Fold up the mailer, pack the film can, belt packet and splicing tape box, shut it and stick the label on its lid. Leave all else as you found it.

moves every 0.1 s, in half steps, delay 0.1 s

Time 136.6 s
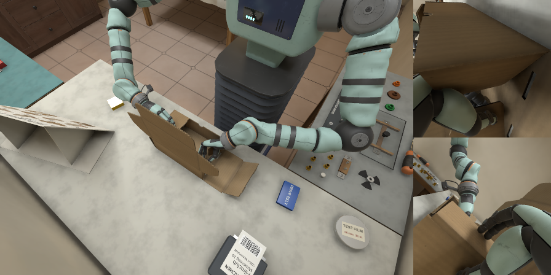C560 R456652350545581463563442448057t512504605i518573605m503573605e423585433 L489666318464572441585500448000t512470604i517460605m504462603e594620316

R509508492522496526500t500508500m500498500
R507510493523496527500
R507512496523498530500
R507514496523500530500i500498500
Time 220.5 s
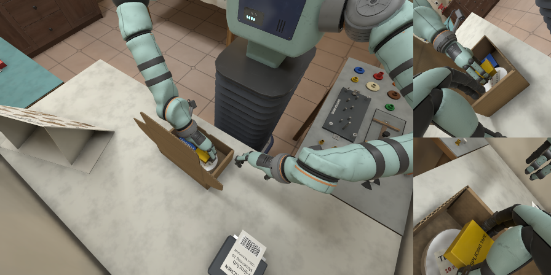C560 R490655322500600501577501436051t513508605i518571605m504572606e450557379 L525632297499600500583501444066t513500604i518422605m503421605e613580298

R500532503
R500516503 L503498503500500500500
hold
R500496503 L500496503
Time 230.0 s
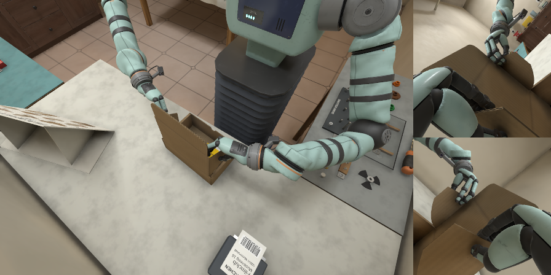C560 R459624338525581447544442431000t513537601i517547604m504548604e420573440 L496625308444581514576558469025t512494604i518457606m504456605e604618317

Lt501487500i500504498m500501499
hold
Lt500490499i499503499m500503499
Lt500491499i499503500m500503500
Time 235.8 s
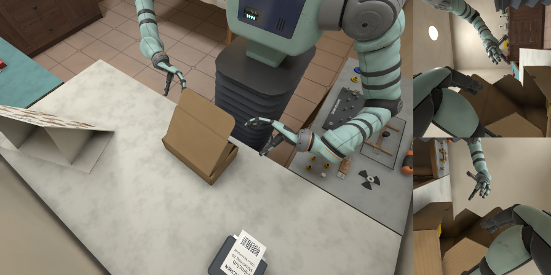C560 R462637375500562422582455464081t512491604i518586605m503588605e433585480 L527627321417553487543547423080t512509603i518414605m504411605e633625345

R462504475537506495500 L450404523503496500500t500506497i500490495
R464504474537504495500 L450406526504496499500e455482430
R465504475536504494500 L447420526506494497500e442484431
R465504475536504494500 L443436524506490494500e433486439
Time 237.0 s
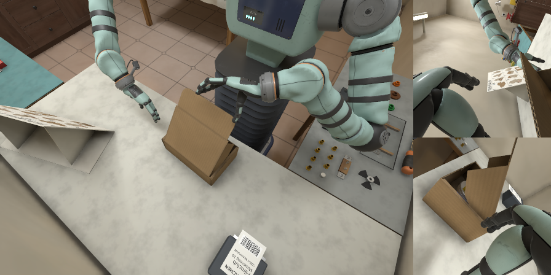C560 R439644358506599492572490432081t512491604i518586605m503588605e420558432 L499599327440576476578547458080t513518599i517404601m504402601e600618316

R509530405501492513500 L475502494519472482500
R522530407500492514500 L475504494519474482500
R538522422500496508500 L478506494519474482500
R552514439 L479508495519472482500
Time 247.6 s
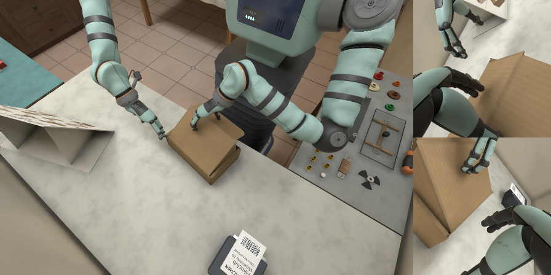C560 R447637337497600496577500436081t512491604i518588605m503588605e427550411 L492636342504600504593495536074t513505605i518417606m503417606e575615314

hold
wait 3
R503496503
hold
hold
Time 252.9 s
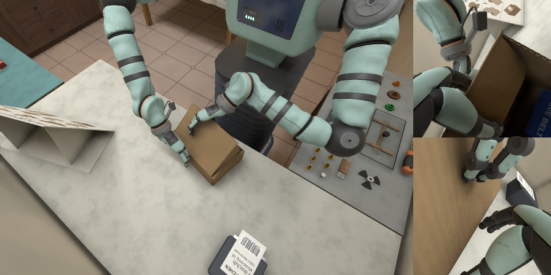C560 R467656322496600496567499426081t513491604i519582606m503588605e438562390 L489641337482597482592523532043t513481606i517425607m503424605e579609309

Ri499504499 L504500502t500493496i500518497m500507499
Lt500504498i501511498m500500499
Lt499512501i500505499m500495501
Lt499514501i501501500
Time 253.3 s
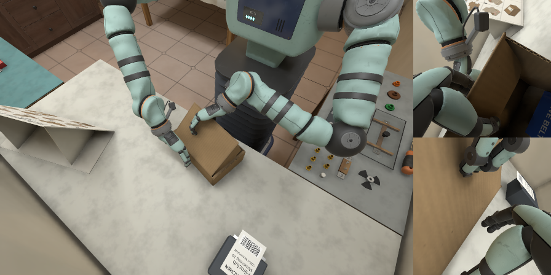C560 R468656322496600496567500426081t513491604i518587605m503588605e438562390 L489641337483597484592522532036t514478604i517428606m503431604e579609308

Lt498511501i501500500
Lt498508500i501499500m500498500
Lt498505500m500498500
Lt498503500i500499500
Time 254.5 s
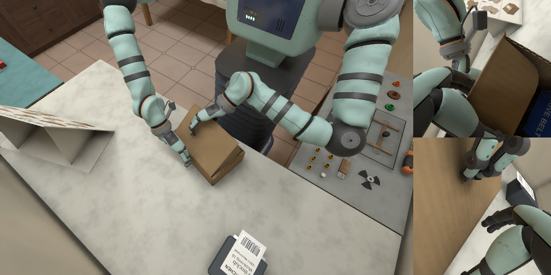C560 R468656322496600496567500426081t513491604i518587605m503588605e438562390 L489641337484597484592521532063t513499605i517423605m503424606e579609308

L514506512496500504500
L515510513496502504500
L514510512497502503500m500499500e508504500
L510510510499500501500
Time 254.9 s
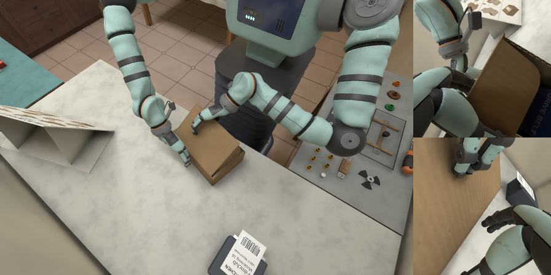C560 R468656322496600496567500426081t513491604i518587605m503588605e438562390 L491643339481596481592524531065t513500605i517420605m503423606e581611310

L507510507
L506508506
L506508506
L506508506
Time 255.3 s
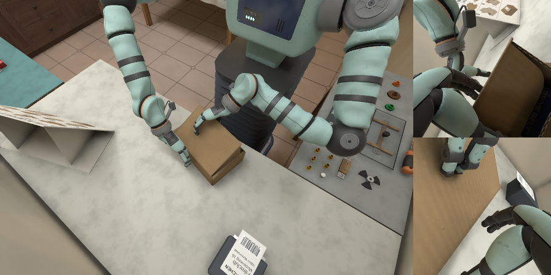C560 R468656322496600496567500426081t513491604i518587605m503588605e438562390 L493645340480596481592525532067t513500605i517419605m503422605e582612310

L506506506501500499500t500499500
L508504506506500492500i500502500m500501500
L513502507512502486500t500501500i500499500m500501500
L515504507512502486500m500499500
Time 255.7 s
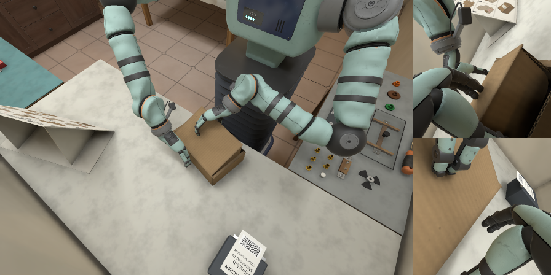C560 R468656322496600496567500426081t513491604i518587605m503588605e438562390 L494647341484597484592521532069t514501605i517418605m503420605e582613311

L518506507512500486500t499501500i500499500
L514504506507500490500t499501500i500499500m500501500
L508502503t499503500i500497500m500500501
Lt500509498i500492499m501492500
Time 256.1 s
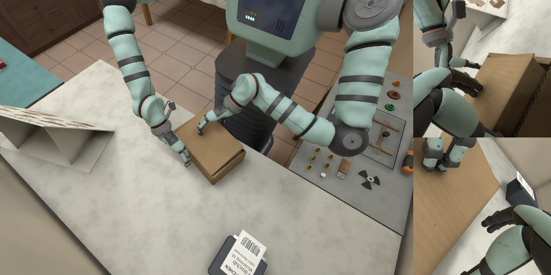C560 R468656322496600496567500426081t513491604i518587605m503588605e438562390 L497648342491599490594512533075t513503605i517415604m503416605e583612310

L501498501501500499500t500514495i501486495m501485496
Lt500512495i501489495m501483494
Li501494497m500491495
Li500499499m500499498
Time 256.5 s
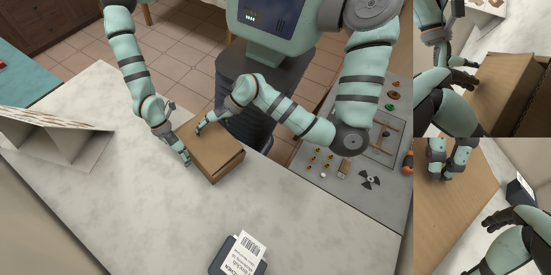C560 R468656322496600496567500426081t513491604i518587605m503588605e438562390 L497648342491599491594511533080t513516601i518403600m504401601e583612310

hold
Lt500501499
hold
L500498503
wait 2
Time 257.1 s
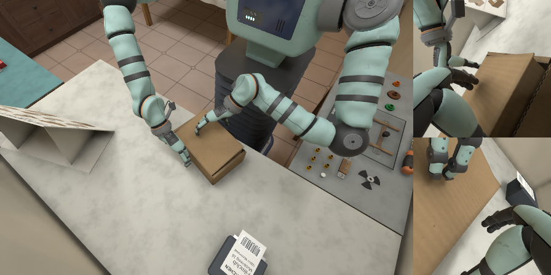C560 R468656322496600496567500426081t513491604i518587605m503588605e438562390 L497648342491599491594511533080t513518599i518403600m504402600e583612310

L518492516499500501500
L538490531497500503500e518510507
R503496503 L545496535497500503500e524514510
L540504533497500503500e524518513
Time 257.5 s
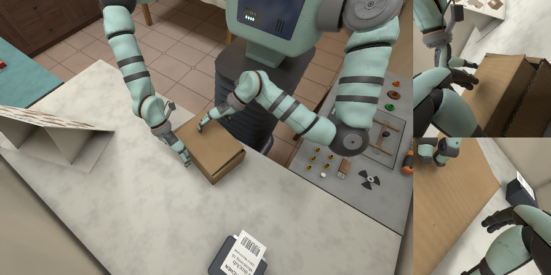C560 R467656322496600496567500426081t513491604i518587605m503588605e438562390 L501647346490599490594512533080t513518599i518403600m504402600e585613311

L526512522500500500500e515512510
L511518509503500494500
L504520504504500493500
L503516503504500496500i501502500m500501501
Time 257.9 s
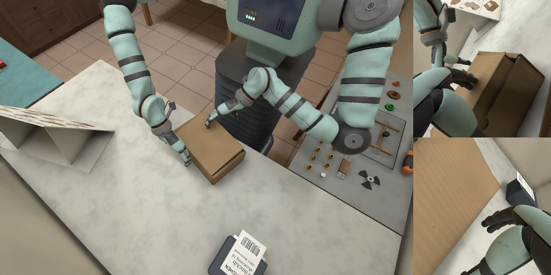C560 R468656322496600496567500426081t513491604i518587605m503588605e438562390 L507649350490599489594513533080t513519599i517401599m504401600e589616313

L501514501503500497500
L501510501i501502500m500502501
L501506501i500500501
L501498501i500499500
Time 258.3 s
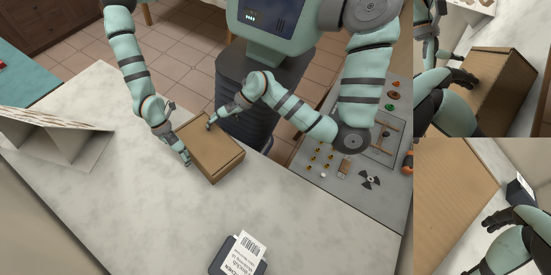C560 R468656322496600496567500426081t513491604i518587605m503588605e438562390 L507653350493599492594510533080t513519599i518403599m503401600e589616313

L501480501496500504500m500503501
L501464501490500510500
L501472501493500507500m500501500
Lm500499500
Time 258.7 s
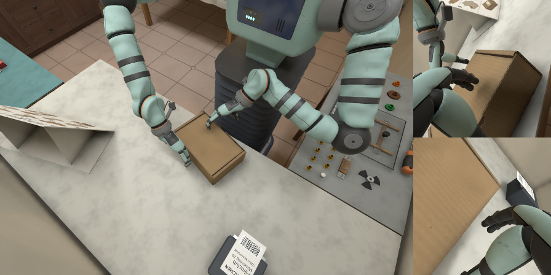C560 R468656322496600496567500426081t513491604i518587605m503588605e438562390 L507650350489599488593514533080t513519599i518403599m503403601e590617314

hold
hold
R487466501 L489500500490502513500e499498499
R473436504 L477504500480504528500e500502500
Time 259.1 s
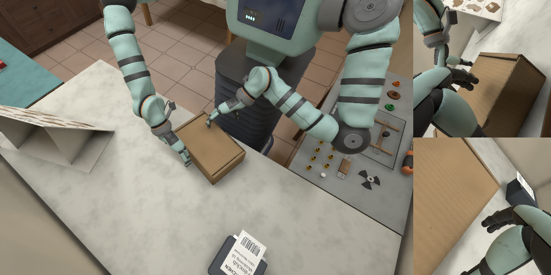C560 R467656322496600496567500426081t513491604i518587605m503588605e438562390 L506649350487598486593517532080t513518599i518403599m503402601e589617314

R464426520 L476506501477504531500e501504504
R459428542 L477506500475504529500e500506506
R455434557 L477504497478504526500
R455444566501506499500 L478506494483504522500
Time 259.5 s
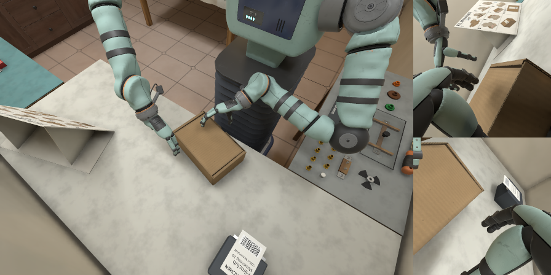C560 R459640327496600495567499426081t513491604i518587605m503588605e433550398 L500650349465589470587542524080t513519599i518402599m503402601e589618315

R459458561503518497500 L475504488490502515500
R463472554503530497500 L475502482
R465482553504536496500 L472498477
R466486554504536496500 L469496474e473480484
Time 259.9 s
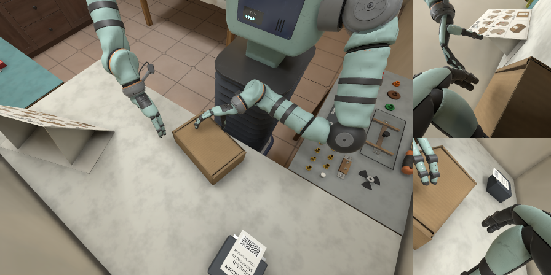C560 R450632340497600497554499416081t513491604i518587605m503588605e429540411 L494651345457584466584551520080t513519599i518402599m503402601e588618315

R466486554503536497500 L469496474
R469486552503534497500 L468498472
R482490534503520497500 L468496472t498499501
L469496474
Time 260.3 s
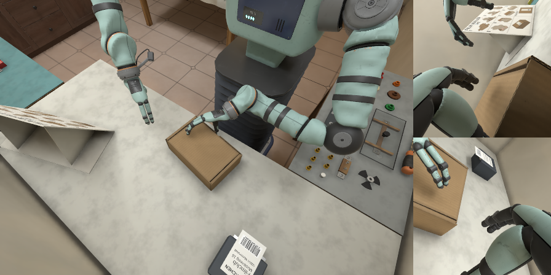C560 R442630352500600499530499405081t513491604i518587605m503588605e429532421 L487651339457584466584551520080t514520598i518402599m503402601e583614312

L469498474
R503498497501500501500 L474496475t498498501e478482488
L496484493t498497501
L517476512
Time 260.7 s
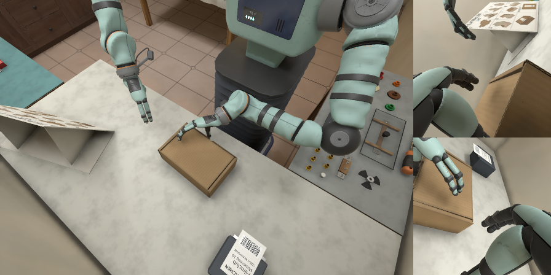C560 R442630352500600500529500404081t513491604i518587605m503588605e429531421 L481651334457584466584551520080t513520599i518402599m503402601e578611310

L515482513t499499500
L508492506t501500499
Lt501501499
R501498501
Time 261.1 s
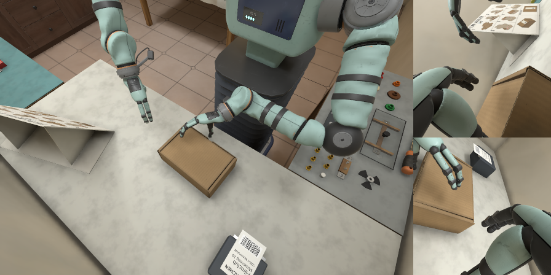C560 R442630352500600500529500404081t513491604i518587605m503588605e429531421 L483648336457584466584551520080t512518599i518402599m503402601e579611310

Lt500501500
hold
L506476503
L514436506e503478486
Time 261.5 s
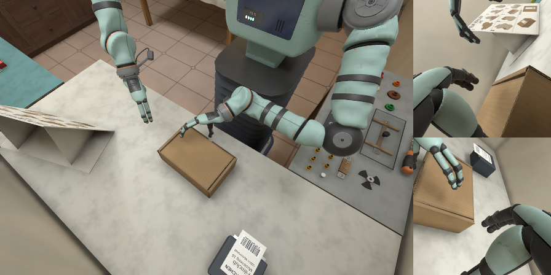C560 R442630352500600500529500404081t513491604i518587605m503588605e429531421 L483648336457584466584551520080t513519599i518402599m503402601e579611310

L531428489498496504500t500495503i500506503m500506503
L550452457497490511500t500489505i499511506m500512504
L562480432494484517500t500489505i499511506m500513504e580484482
L567500419494482520500t500489503i500511503m500511502e587484489
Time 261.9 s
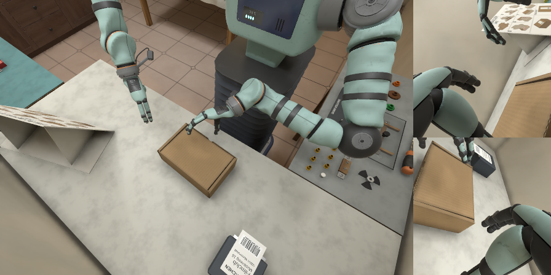C560 R442630352500600500529500404081t513491604i518587605m503588605e429531421 L491636330455581462580556524080t512513602i518409603m503410604e586607307

L567510417492482521500t500490502i500511502m500510501e588486496
L565510418492482521500t500492501i500511500m500512500e581484503
L565510418494482520500t500497500i500512500m500512500e575484509
L565510418493482518500i500510500m500512500e569486511
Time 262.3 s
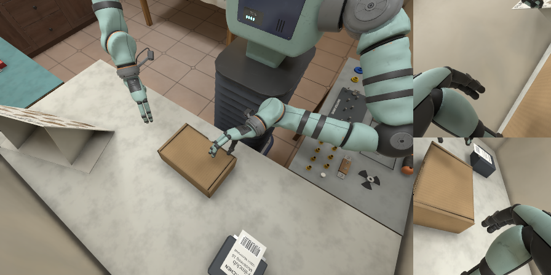C560 R442630352500600500529500404081t513491604i518587605m503588605e429531421 L505637311448571452566569531065t512501605i518423606m503423605e605604305

L567510419493482518500t500495500i500511500m500512500e559488513
L565510418492482521500t500489500i500511500m500511500e549490514
L564510419492480521500t500489500i500506500m500505500e542492515
L564510419494480520500t500490500i500505500m500504500e534496515
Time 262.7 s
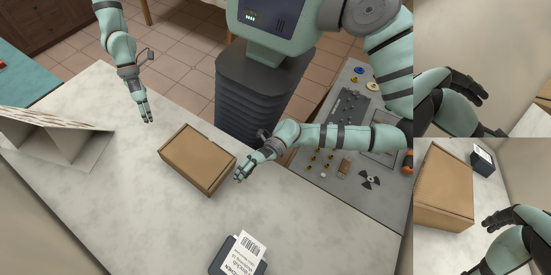C560 R442630352500600500529500404081t513491604i518587605m503588605e429531421 L517640295446562443553578534049t512497605i518434606m503436605e619600308

L563510418494482520500t500490500i500503500e528500515
L560512418494482520500t500498500i500504500m500503500e519508515
L544518425494484517500t501486497i500512497m500506498e501516510
L518528438497490511500t500497500i500500499m500500499e482522504
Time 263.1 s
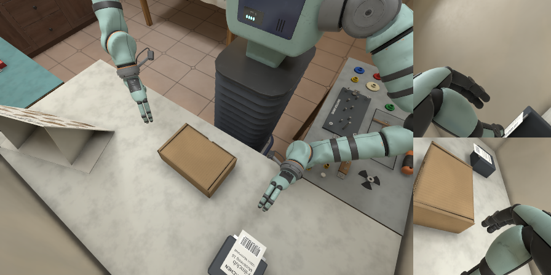C560 R442630352500600500529500404081t513491604i518587605m503588605e429531421 L531642276445551434535586537034t512486605i518440606m503440605e626600311

L494534450498494504500t501492499i500503499m500501499e466528499
L478538460t500501501i500494501m500497501e458530496
L478528474500498500500e463524496
L490510490
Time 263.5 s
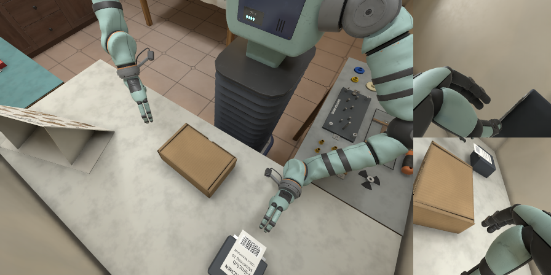C560 R442630352500600500529500404081t513491604i518587605m503588605e429531421 L531651263446547430529588537025t513480604i518442605m503441605e620605311

hold
hold
hold
L488500487
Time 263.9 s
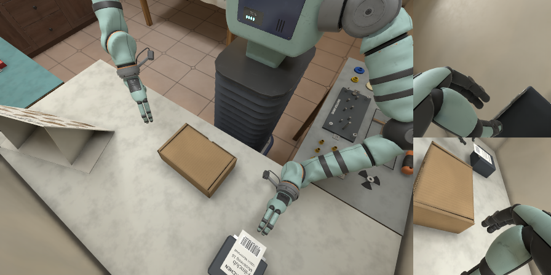C560 R442630352500600500529500404081t513491604i518587605m503588605e429531421 L530652262446547430529588537028t513481605i518440605m503440605e618606311

L475504471
L477502473
L482498478
L485498481
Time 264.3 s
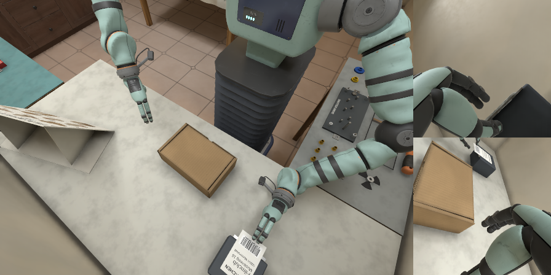C560 R442630352500600500529500404081t513491604i518587605m503588605e429531421 L526653256446547430529588537028t513481605i518440605m503440605e613608310

L486496483
L492496491
hold
hold
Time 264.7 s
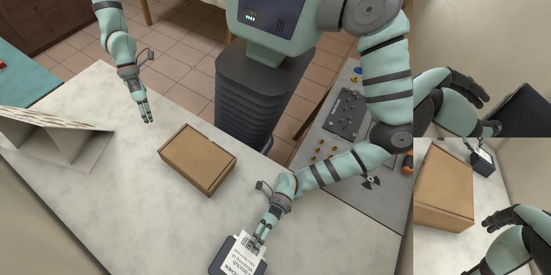C560 R442630352500600500529500404081t513491604i518587605m503588605e429531421 L523653253446547430529588537028t513481605i518440605m503440605e610608310

Lt500496500i500501500m500503500
Lt500494500i500504500m500505500
hold
Lt500495500i500504500m500505500
Lt500496500i500504500m500505500
Lt500496500i500504500m500505500
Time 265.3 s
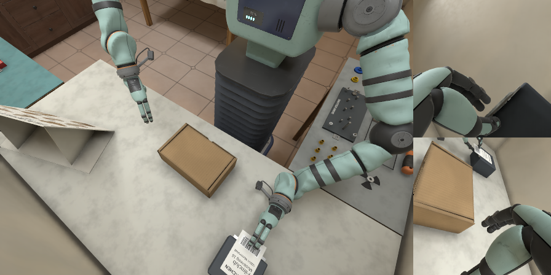C560 R442630352500600500529500404081t513491604i518587605m503588605e429531421 L523653253447547430529588537018t513475605i518444605m504445605e610608309

Lt500495500i500504500m500505500
Lt500495500i500504500m500505500
Lt500495500i500504500m500505500
Lt500495500i500504500m500505500
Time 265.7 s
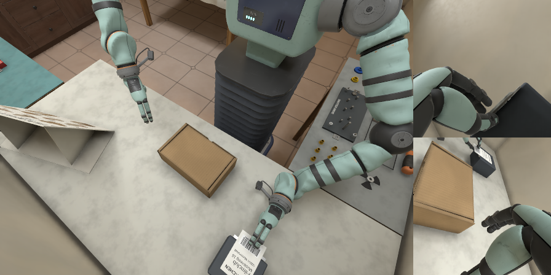C560 R442630352500600500529500404081t513491604i518587605m503588605e429531421 L523653253447547430529588537008t513470605i518448605m504451605e610608309

Lt500495500i500504500m500505500
Lt500495500i500504500m500505500
L500498500t500500499i500504500m500500499
Lt500500499i500505500
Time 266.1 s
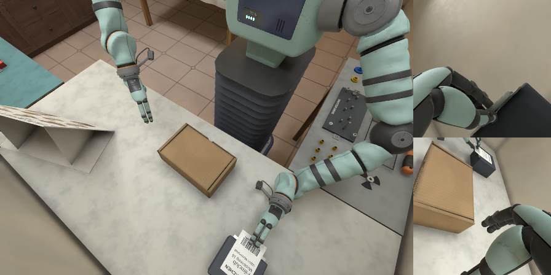C560 R442630352500600500529500404081t513491604i518587605m503588605e429531421 L523653253446547430529588537001t513467605i518453605m503454606e610608309

Lt500496499i500502500m500503499
Lt500489498i500503499m500505499
Lt501482494i499506497m500507498
Lt502479492i499509496m501508497
